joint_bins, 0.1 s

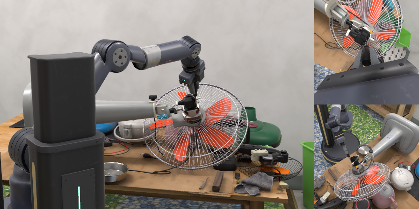R joints 85 52 32 23 64 76, 206 -710 356, 40 -48 -78, 14 -81 57, 21. Torso joints 321. Camera -1120 416 683, 79 -57 -22, -58 -82 1

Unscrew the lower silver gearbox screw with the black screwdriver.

128 128 127 128 128 82 1 128
